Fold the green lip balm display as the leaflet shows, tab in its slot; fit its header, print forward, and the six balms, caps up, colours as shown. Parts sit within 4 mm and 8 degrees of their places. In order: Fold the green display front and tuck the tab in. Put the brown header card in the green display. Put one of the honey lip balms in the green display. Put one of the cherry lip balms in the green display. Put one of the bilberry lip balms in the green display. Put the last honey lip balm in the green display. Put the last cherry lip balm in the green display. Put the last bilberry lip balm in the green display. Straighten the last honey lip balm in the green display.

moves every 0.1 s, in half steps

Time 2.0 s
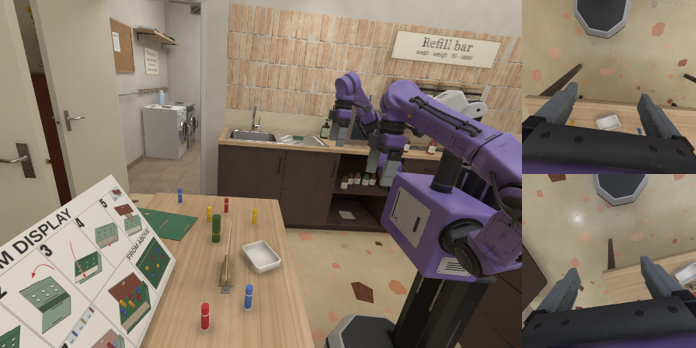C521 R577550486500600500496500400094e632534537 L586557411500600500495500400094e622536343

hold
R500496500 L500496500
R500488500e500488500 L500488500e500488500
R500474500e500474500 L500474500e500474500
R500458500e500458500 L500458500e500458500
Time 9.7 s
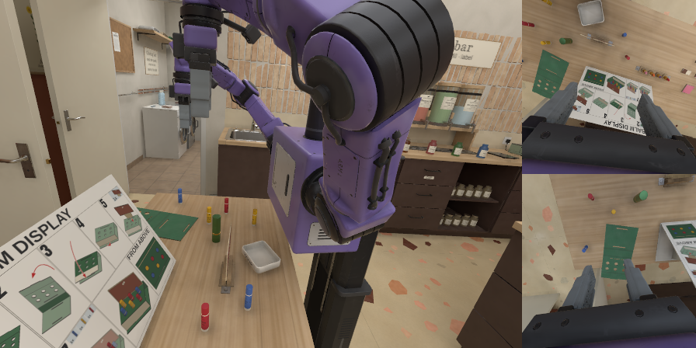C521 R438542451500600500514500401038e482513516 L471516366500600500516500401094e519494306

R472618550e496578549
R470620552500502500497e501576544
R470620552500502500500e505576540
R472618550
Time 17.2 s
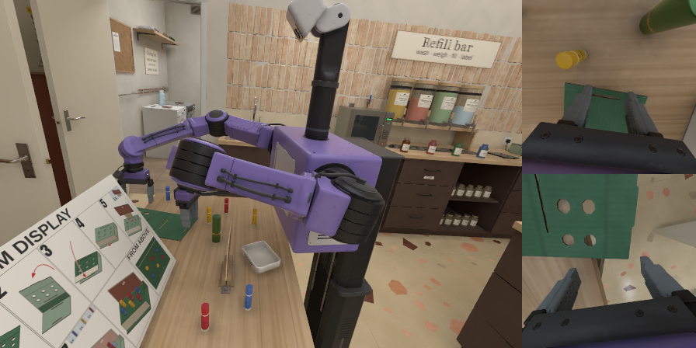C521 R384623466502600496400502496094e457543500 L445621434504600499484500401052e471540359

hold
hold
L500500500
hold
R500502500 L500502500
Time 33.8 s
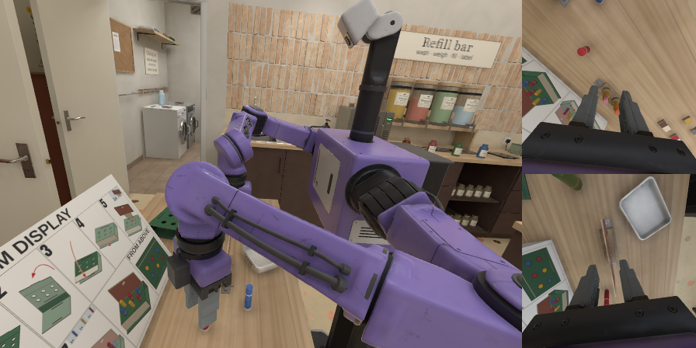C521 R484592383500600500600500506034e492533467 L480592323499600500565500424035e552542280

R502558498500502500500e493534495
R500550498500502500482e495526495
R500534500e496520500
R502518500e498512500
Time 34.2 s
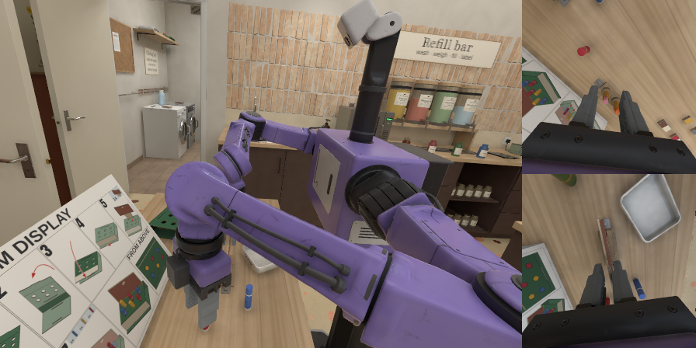C521 R484601383500600500600500505016e491538466 L479592323499600500565500424035e552542280

hold
hold
hold
R500500500500500500484
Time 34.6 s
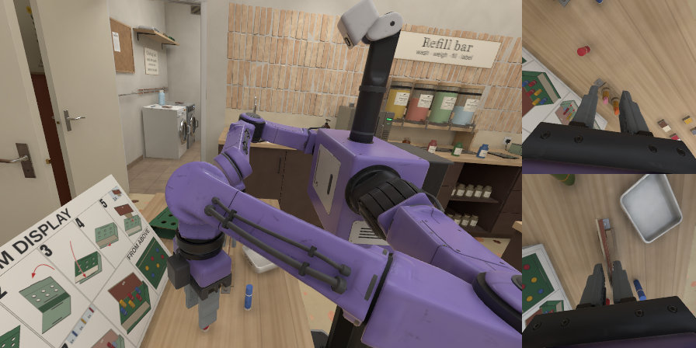C521 R484602383500600500600500505016e491539466 L480592323499600500565500424035e552542280

hold
hold
hold
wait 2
R500486500
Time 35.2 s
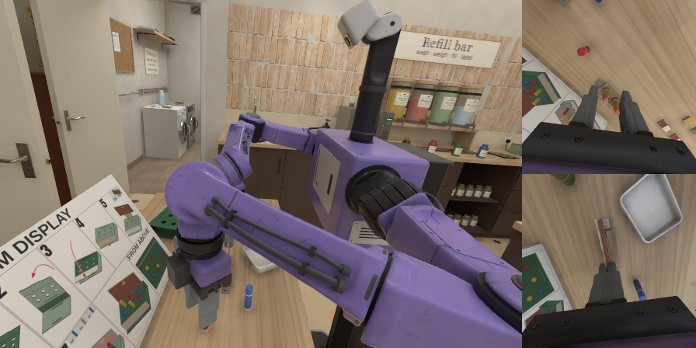C521 R484602383500600500600500505001e491539466 L480592323499600500565500424035e552542280

R500470500
R500458500
R500458500
R500464500
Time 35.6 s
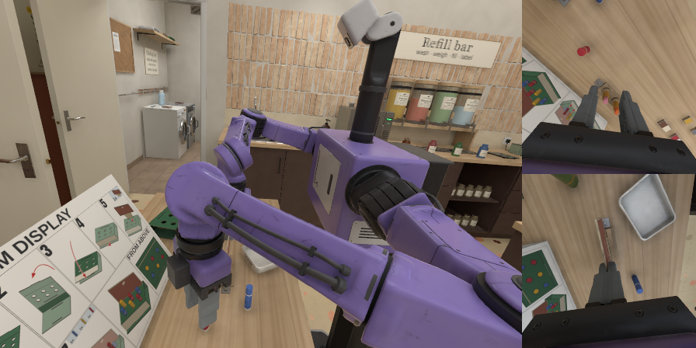C521 R484596383500600500600500505001e491535466 L480592323499600500565500424035e552542280

R496470504
R480464516500502500500e502486516
R460456535500504500500e499490530
R434462556500506500500
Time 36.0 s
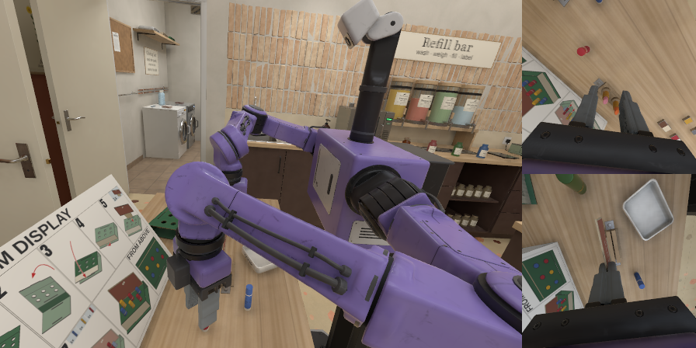C521 R480589386500600500600500503001e492532468 L480592323499600500565500424035e552542280

R414476574500508500500
R399490586500510500500
R394494589500510500500e499514559
R394496591500510500500e498520551
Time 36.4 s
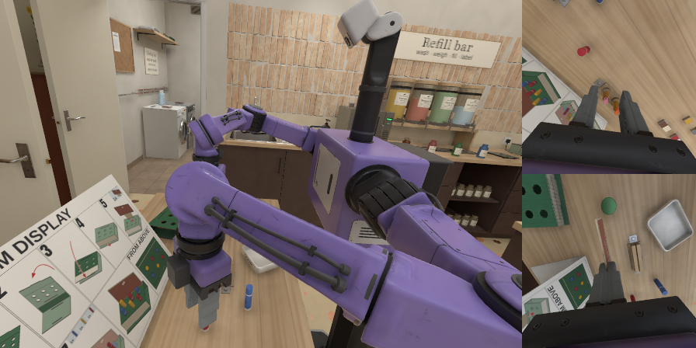C521 R464587400500600500600500498001e492533478 L480592323499600500565500424035e552542280

R396494589500510500500e499520544
R396496591500510502500e500516536
R396494589500510502500e501514528
R396496591502508502500e500514518
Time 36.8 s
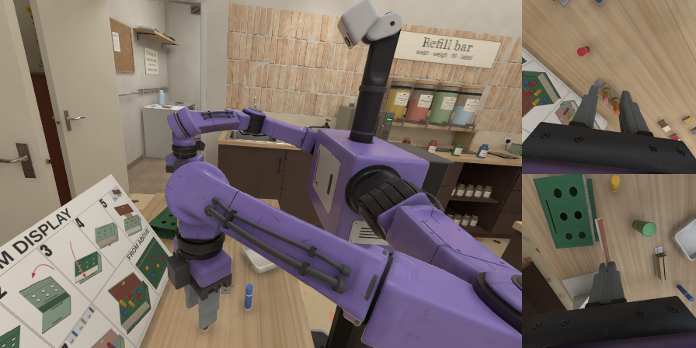C521 R446586415500600500600500492001e492536485 L480592323499600500565500424035e552542280

R394494589502508500500e501512508
R394496589500510500500e498512498
R395496587500510502500e494514487
R405502582500510502500
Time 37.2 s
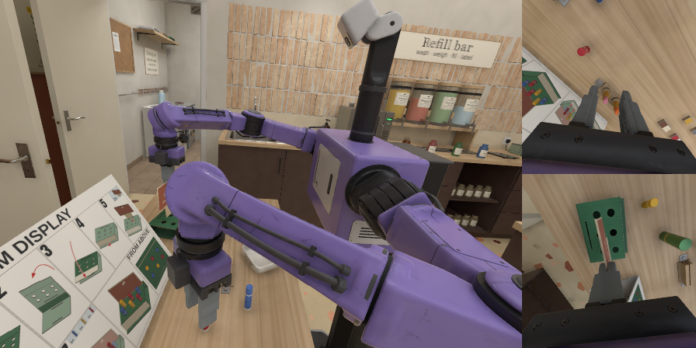C521 R428585430500600500599499487001e491538485 L479592323499600500565500424035e552542280

R419508570
R445520547500504502500
R472528521
R491524505
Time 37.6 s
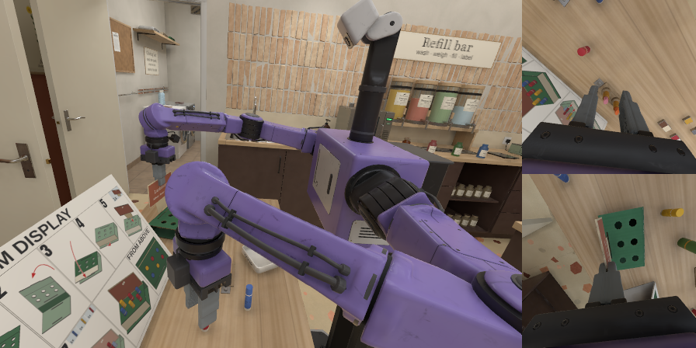C521 R419589438500600500599500484001e490541482 L479592323499600500565500424035e552542280

R498512500
hold
hold
R504500500500502500500
R506500499
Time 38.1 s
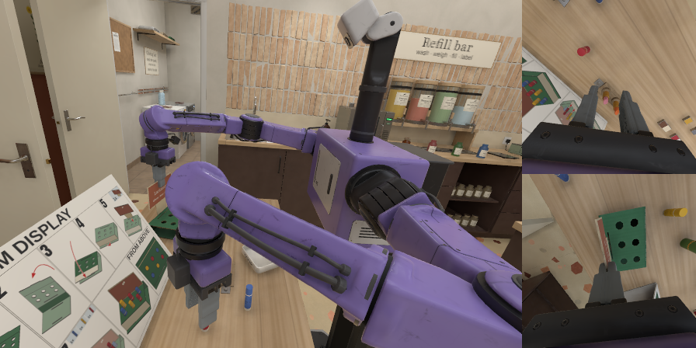C521 R419590438500600500599500484001e490541482 L480592323499600500565500424035e552542280

R506506499
R504510500
R502510502
hold
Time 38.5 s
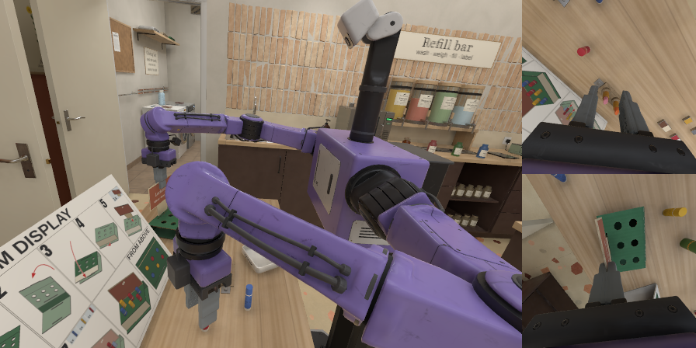C521 R420591438500600500599500483001e490542483 L480592323499600500565500424035e552542280

hold
hold
R502502498
R502504498
R502506500
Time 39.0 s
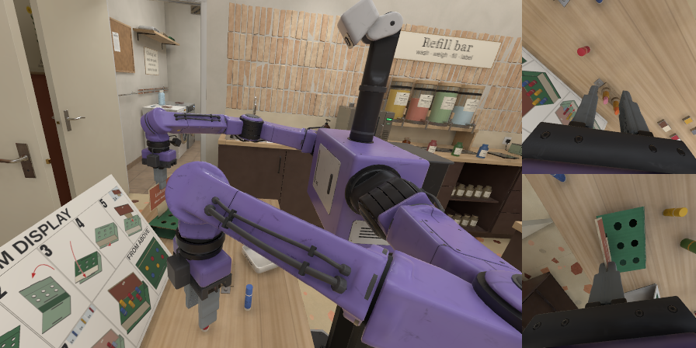C521 R420592438500600500599500483001e490542483 L480592323499600500565500424035e552542280

R500508500
R500510502
R500512500
hold
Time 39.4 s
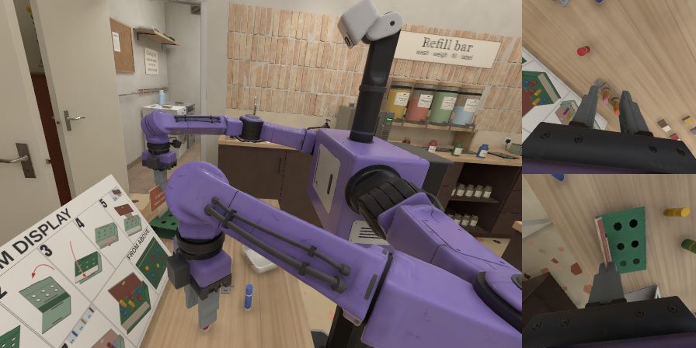C521 R420593438500600500599500484001e490542484 L480592323499600500565500424035e552542280

hold
hold
hold
R500514500
R500530500
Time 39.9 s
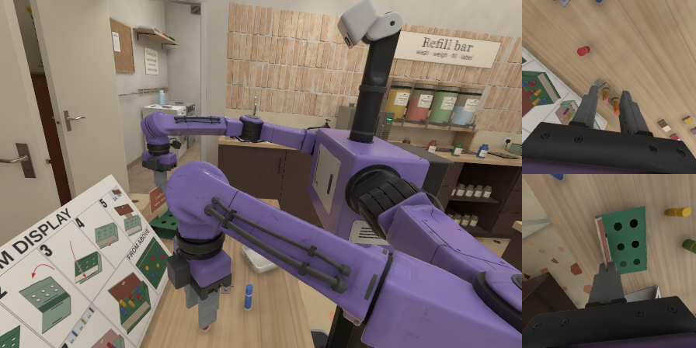C521 R420594438500600500599500484001e490543484 L480592323499600500565500424035e552542280

R500542502e496526502
R500544502
R500538500
R500528500
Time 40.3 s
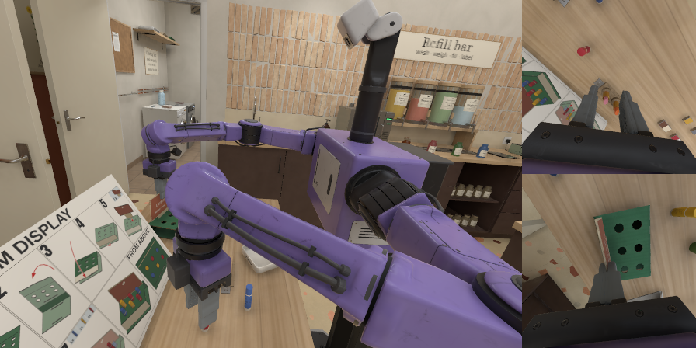C521 R420601438500600500599500483001e490547484 L479592323499600500565500424035e552542280

R502516500
hold
R500502500
hold
hold
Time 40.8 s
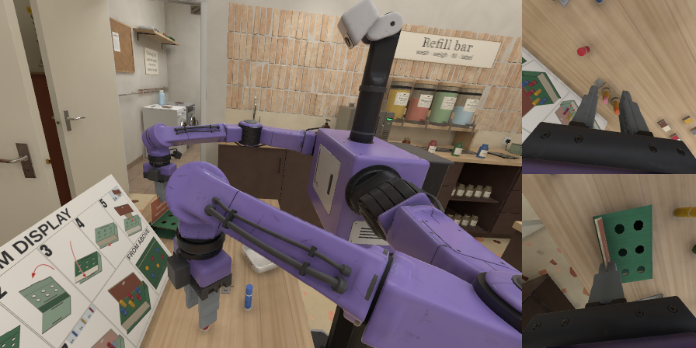C521 R420603438500600500599500484001e490548484 L480592323499600500565500424035e552542280

R500502500500500500529
hold
hold
hold
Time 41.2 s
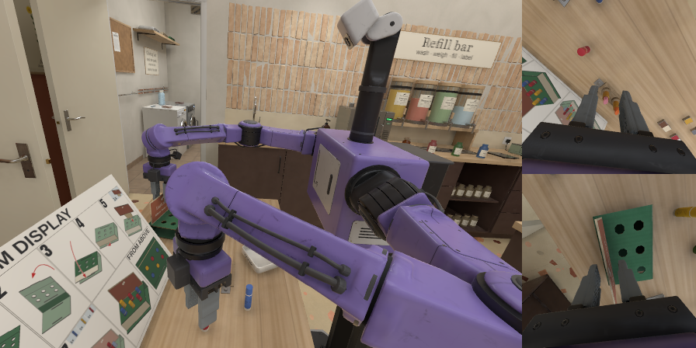C521 R420604438500600500599500484030e490548484 L479592323499600500565500424035e552542280

R500492502
R500460502
R504426502500502500500
R518420502500512500500
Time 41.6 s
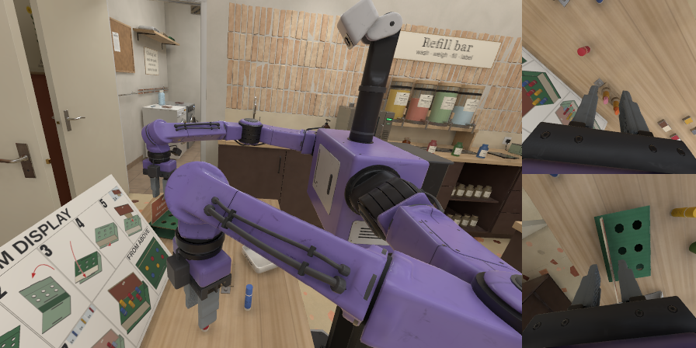C521 R420598438500600500599500483030e490545484 L479592323499600500565500424035e552542280

R539438506500522500503e511466541
R568480510500538500500e518480572
R590518516500550500500e527492594
R609546520500560498500 L500500502
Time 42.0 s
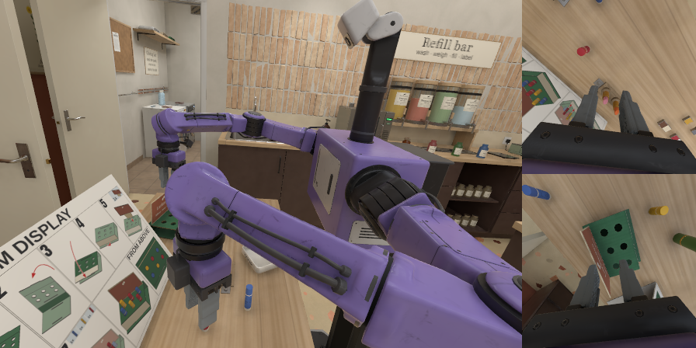C521 R429592439499600500594501465033e493540494 L480592323499600500565500424035e552542280

R617556521500564498500
R619558518498566498500e538496582
R617558517498566498500e539498574
R604552514498558496500e533502559
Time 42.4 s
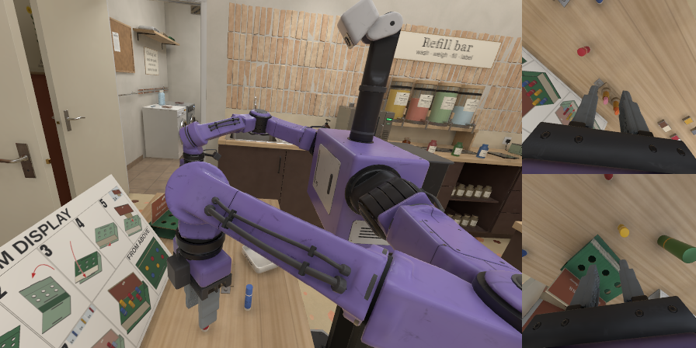C521 R448602442498600500574502433033e499539509 L480592323499600500565500424035e552542280

R584542512500548496500e527498543
R553528508500530496500e515504524
Re507502511
hold
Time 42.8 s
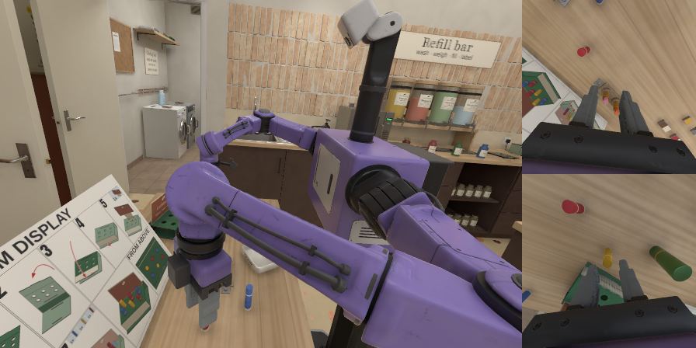C521 R459607444499600500558500419033e503539515 L480592323499600500565500424035e552542280

hold
R500500500500500500500
hold
R500510502
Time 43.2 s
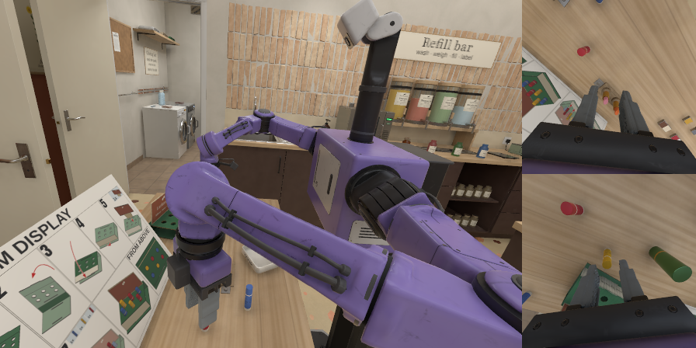C521 R459607444500600500558500419033e503539515 L480592323499600500565500424035e552542280

R499528506
R499542508
R499544506
R498534504500500500493
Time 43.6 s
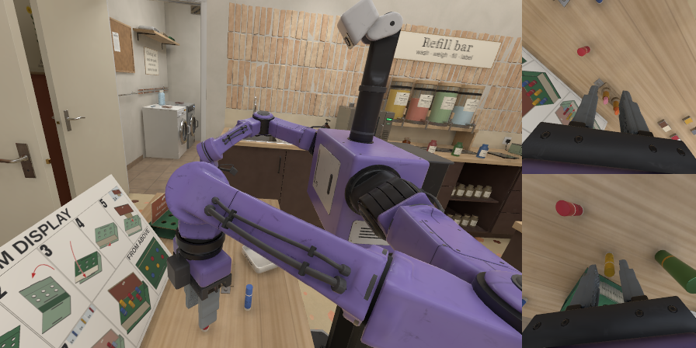C521 R459614445500600500558500419033e503541515 L480592323499600500565500424035e552542280

R500520500
R500510500
hold
hold
hold
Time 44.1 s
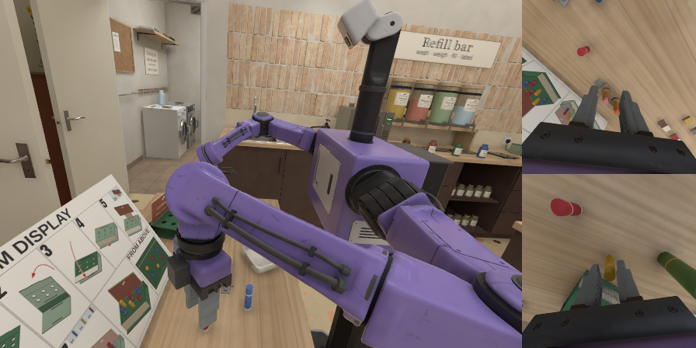C521 R459616445500600500558500419026e502543515 L480592323499600500565500424035e552542280

R502500500500500500474
hold
hold
hold
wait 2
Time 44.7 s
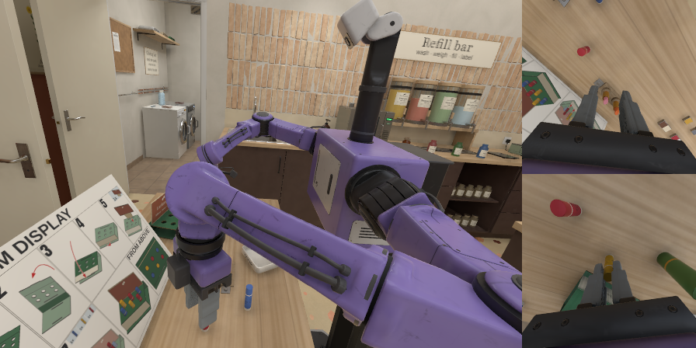C521 R459616445500600500558500419015e502543515 L480592323499600500565500424035e552542280

R498462500e504486504
R496426498500502500500e506470501
R479410488500514500500e498460486
R461422476500526500500e486460465
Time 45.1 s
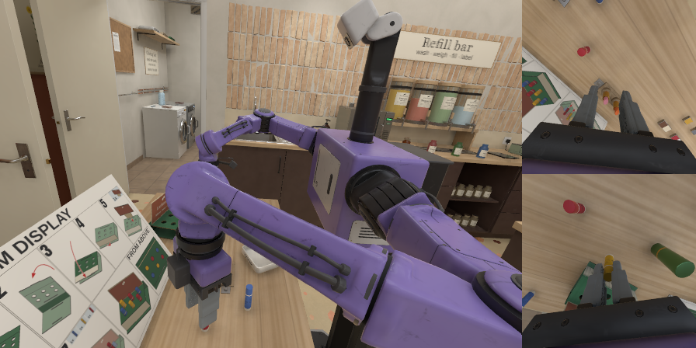C521 R457605444500600500555500416015e503539515 L480592323499600500565500424035e552542280

R431450460500546500500e469470437
R407472448500560500500e458480414
R393488442500568500500e454492397
R388494438500572502500e457500386
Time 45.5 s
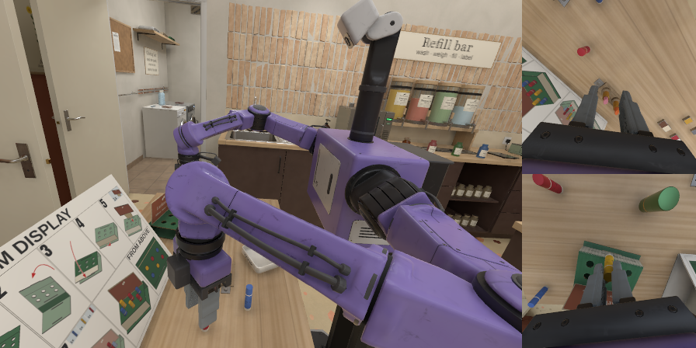C521 R442600436501600500523500403015e497535502 L479592323499600500565500424035e552542280

R390496438500572502500e464506377
R397498442500570504500e469516375
R424512456498552504500
R455524475498530504500
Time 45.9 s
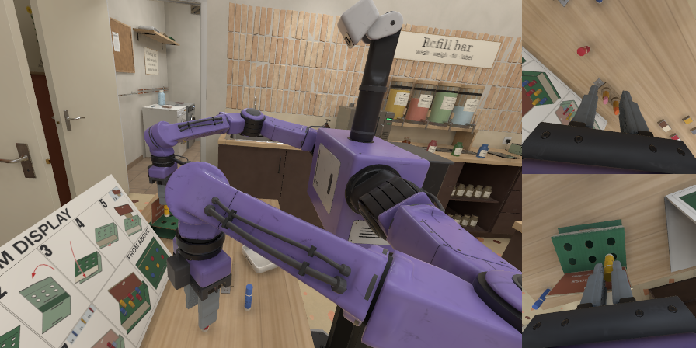C521 R426600427501600500487500401015e491537481 L479592323499600500565500424035e552542280

R479524490
R492514499500504502500
hold
hold
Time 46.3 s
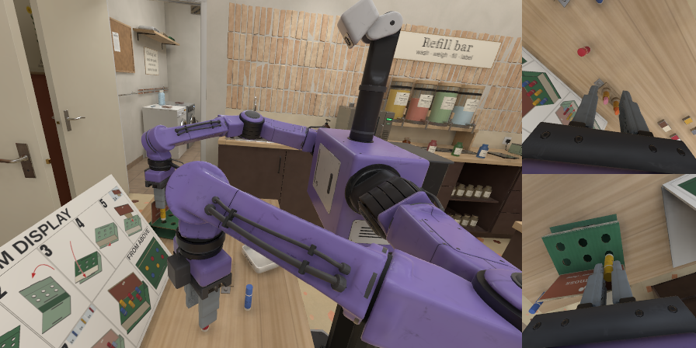C521 R425602426499600500484500401015e490539478 L480592323499600500565500424035e552542280

hold
R502508500
R502514502
R502522502
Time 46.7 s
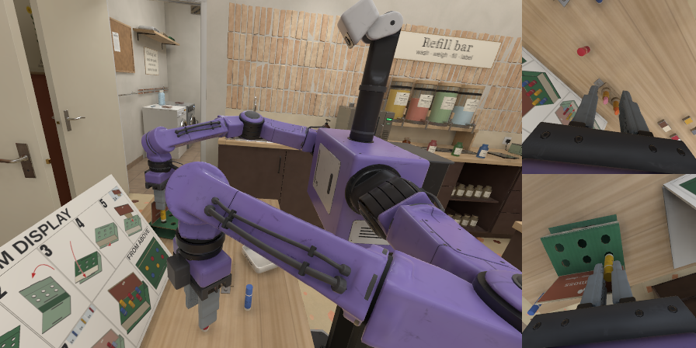C521 R425604426499600500484500401015e490539478 L480592323499600500565500424035e552542280

R502528502
R502540500
R500548500
R500548500
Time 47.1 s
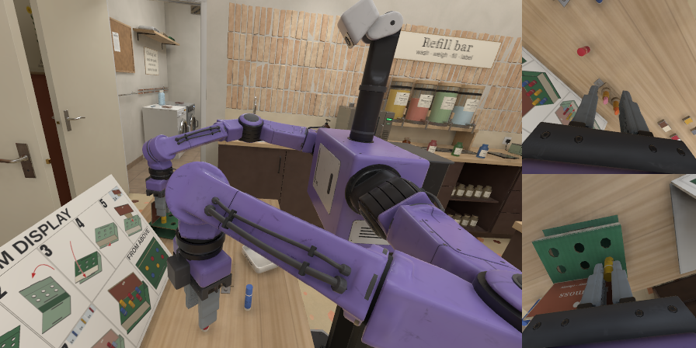C521 R425610426500600500484500401015e490541478 L480592323499600500565500424035e552542280

R500542500
R500528500
hold
hold
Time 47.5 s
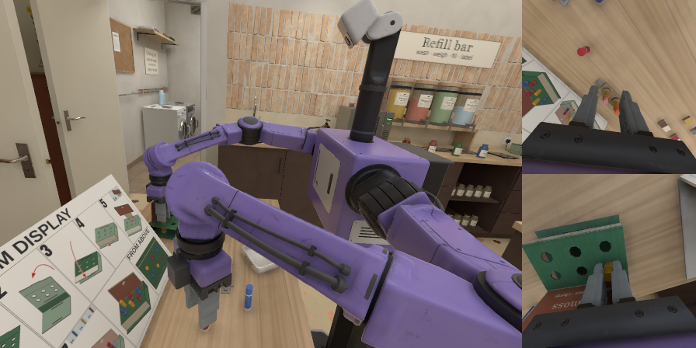C521 R425615426499600500484500401015e490544477 L480592323499600500565500424035e552542280

hold
hold
R500502500500500500513
hold
hold
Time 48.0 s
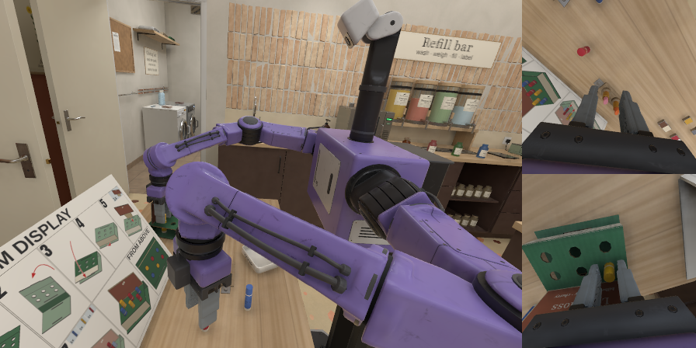C521 R425615426499600500484500401028e490544477 L480592323499600500565500424035e552542280

hold
R502492500
R502462502e503486510
R509430507500500500503e504470520
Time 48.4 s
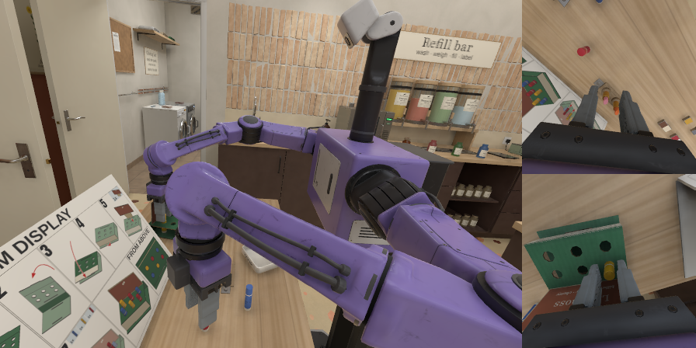C521 R425612426499600500484500401028e490543478 L479592323499600500565500424035e552542280

R529426525
R554446546500500498503
R580476565
R594496580e540468622
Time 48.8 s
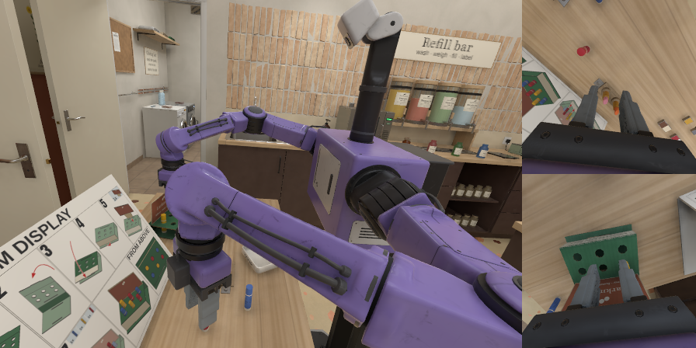C521 R434604434499600500484500401032e493536490 L480592323499600500565500424035e552542280

R602508585e549478623
R605510587e556488620
R607510586e563492613
R607510586500500498503e571498609
